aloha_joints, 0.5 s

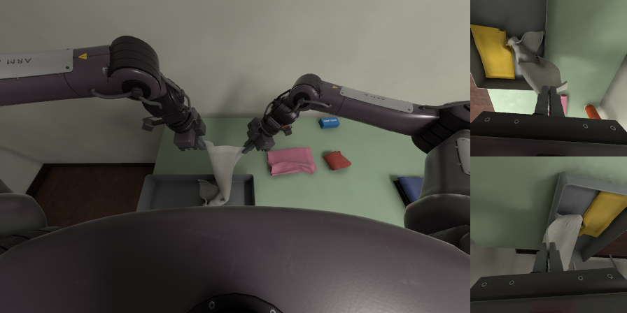R joints 78 44 -91 106 -60 11 46, 424 -38 252, -13 52 -85, -96 -27 -1, 3. L joints 107 48 -103 126 -71 8 79, 393 111 331, 5 -20 -98, 100 0 5, 2. Torso joints 860. Base. Head 0 62. Camera 121 0 772, 47 0 -88, 0 -100 0
[1.870, 0.838, -1.796, 2.204, -1.245, 0.146, 1.380, 0.02, 1.363, 0.767, -1.583, 1.846, -1.051, 0.199, 0.799, 0.03, 0.860, 0.000, 0.000, 0.000, 0.001, 1.082]

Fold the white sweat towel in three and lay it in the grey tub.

[1.942, 1.017, -1.886, 2.244, -1.287, 0.159, 1.233, 0.00, 1.427, 0.600, -1.558, 1.925, -1.156, 0.013, 1.128, 0.00, 0.861, 0.000, 0.000, 0.000, 0.000, 1.082]
